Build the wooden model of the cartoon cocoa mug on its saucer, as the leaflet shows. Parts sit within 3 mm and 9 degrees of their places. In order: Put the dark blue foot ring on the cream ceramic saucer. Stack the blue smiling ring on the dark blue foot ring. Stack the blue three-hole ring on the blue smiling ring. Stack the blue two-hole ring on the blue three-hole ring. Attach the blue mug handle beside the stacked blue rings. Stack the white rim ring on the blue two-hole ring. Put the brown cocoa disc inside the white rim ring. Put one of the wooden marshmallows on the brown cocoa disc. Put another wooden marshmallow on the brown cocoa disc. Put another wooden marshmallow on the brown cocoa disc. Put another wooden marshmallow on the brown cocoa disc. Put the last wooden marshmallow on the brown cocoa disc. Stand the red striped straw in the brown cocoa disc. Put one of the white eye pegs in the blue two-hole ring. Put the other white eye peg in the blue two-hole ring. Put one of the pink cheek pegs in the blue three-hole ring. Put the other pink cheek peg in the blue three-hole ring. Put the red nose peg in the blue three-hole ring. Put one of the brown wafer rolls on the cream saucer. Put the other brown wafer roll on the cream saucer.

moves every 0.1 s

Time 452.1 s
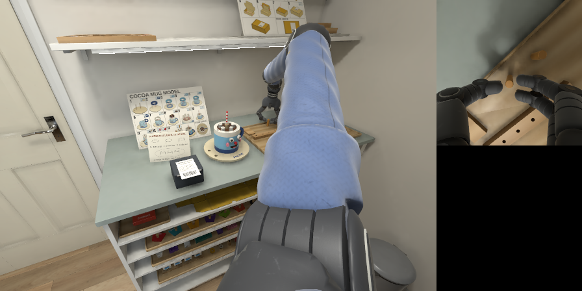C532 R581631534502599514593503464021t500477659i515521660m485521660e567512407 E440532

hold
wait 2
Rt500507500i500495500m500495500
hold
Ri500495500m500495500
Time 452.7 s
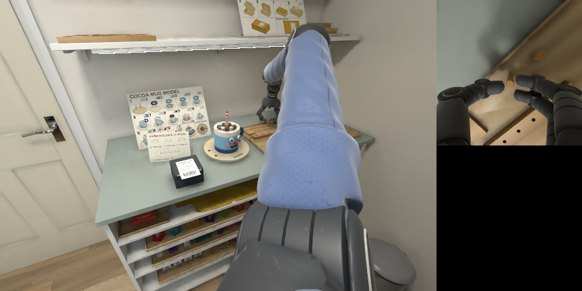C532 R581631535502599514593503464014t500482659i515518660m485518660e567512407 E440532

Rt500504500i500495500m500495500
Ri500495500m500495500
Rt500503500i500495500m500495500
Rt500498500i500501500m500495500
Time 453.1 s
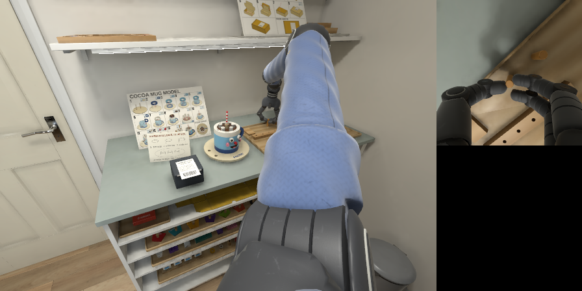C532 R581631535502599514593503464007t500485659i515514661m485513660e567512407 E440532

Rt500498499i500501499m500495500
Rt500501499i500498499m500500499
Rt500504498i500496499m500500499
Rt500506497i500494498m500499498
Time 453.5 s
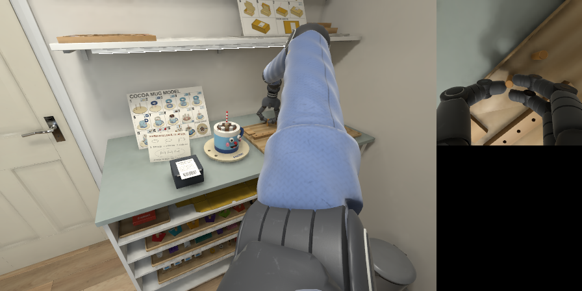C532 R581632535502599514593503464005t500484659i515514660m485510660e567512407 E440532

hold
R500493498t500504498
R500486498
R499480498
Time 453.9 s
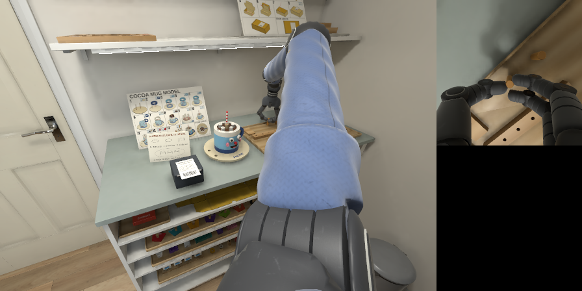C532 R581630535502599514593503464003t500485658i515514661m485508658e567511407 E440532

R499479498
R500484498
hold
hold
